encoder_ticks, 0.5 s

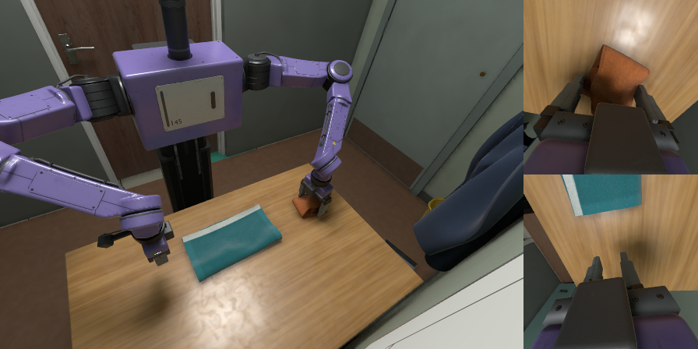R joints 116 54 52 117 -54 -86 -12, 423 -224 952, -11 0 -99, 99 3 -11, 35. L joints 94 71 59 115 -79 -77 -16, 418 317 850, 0 0 -100, -99 -12 0, 94. Torso joints 798. Base. Camera 811 -199 1597, -58 40 -71, 50 86 8
3365,2665,2636,3378,1436,1075,1910,35,3113,2858,2723,3354,1146,1176,1867,94,798,0,0,2048

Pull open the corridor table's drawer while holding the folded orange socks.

3363,2659,2637,3372,1440,1075,1910,35,3090,2839,2711,3324,1125,1219,1821,35,797,0,0,2048
